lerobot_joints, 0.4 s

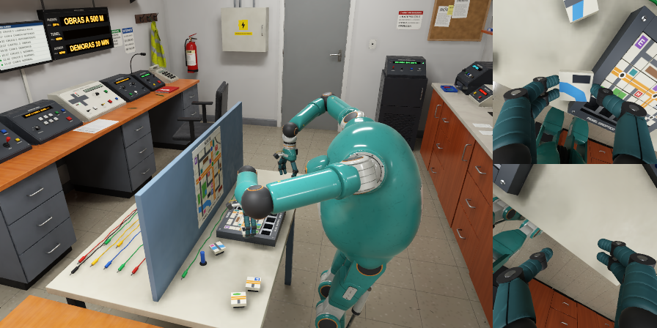R joints 64 86 -68 135 -98 76 -69, 308 -283 119, 1 0 -100, 69 -72 0, 68, tips 0 -43 146, 12 42 146, -12 42 147. L joints 79 56 -79 114 -98 79 11, 391 156 92, -1 2 -100, 45 -89 -2, 44, tips 0 31 145, 12 -30 146, -12 -29 146. Torso joints 486. Base. Camera 85 1243 910, 25 -87 -43, -96 -27 -1
{"right_j1.pos": 63.6, "right_j2.pos": 85.8, "right_j3.pos": -67.7, "right_j4.pos": 134.7, "right_j5.pos": -97.5, "right_j6.pos": 75.9, "right_j7.pos": -68.7, "right_grip.pos": 54, "right_thumb_x.pos": 0.0, "right_thumb_y.pos": -42.8, "right_thumb_z.pos": 145.7, "right_index_x.pos": 11.5, "right_index_y.pos": 42.0, "right_index_z.pos": 146.2, "right_middle_x.pos": -11.5, "right_middle_y.pos": 41.9, "right_middle_z.pos": 146.9, "left_j1.pos": 78.8, "left_j2.pos": 56.3, "left_j3.pos": -79.2, "left_j4.pos": 113.7, "left_j5.pos": -98.2, "left_j6.pos": 79.4, "left_j7.pos": 11.0, "left_grip.pos": 35, "left_thumb_x.pos": 0.0, "left_thumb_y.pos": 31.3, "left_thumb_z.pos": 145.1, "left_index_x.pos": 11.5, "left_index_y.pos": -29.6, "left_index_z.pos": 146.3, "left_middle_x.pos": -11.5, "left_middle_y.pos": -29.5, "left_middle_z.pos": 146.5, "t1.pos": 486.2, "forward.pos": 0.0, "left.pos": 0.0, "turn_left.pos": 0.0}

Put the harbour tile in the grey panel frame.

{"right_j1.pos": 63.6, "right_j2.pos": 85.8, "right_j3.pos": -67.7, "right_j4.pos": 134.7, "right_j5.pos": -97.5, "right_j6.pos": 75.9, "right_j7.pos": -68.6, "right_grip.pos": 54, "right_thumb_x.pos": 0.0, "right_thumb_y.pos": -42.7, "right_thumb_z.pos": 145.8, "right_index_x.pos": 11.5, "right_index_y.pos": 42.5, "right_index_z.pos": 146.1, "right_middle_x.pos": -11.5, "right_middle_y.pos": 41.8, "right_middle_z.pos": 147.0, "left_j1.pos": 82.9, "left_j2.pos": 39.5, "left_j3.pos": -80.6, "left_j4.pos": 113.4, "left_j5.pos": -100.1, "left_j6.pos": 82.5, "left_j7.pos": 5.9, "left_grip.pos": 23, "left_thumb_x.pos": 0.0, "left_thumb_y.pos": 18.3, "left_thumb_z.pos": 142.0, "left_index_x.pos": 11.5, "left_index_y.pos": -20.3, "left_index_z.pos": 144.7, "left_middle_x.pos": -11.5, "left_middle_y.pos": -18.8, "left_middle_z.pos": 144.4, "t1.pos": 486.1, "forward.pos": 0.0, "left.pos": -0.2, "turn_left.pos": 0.0}
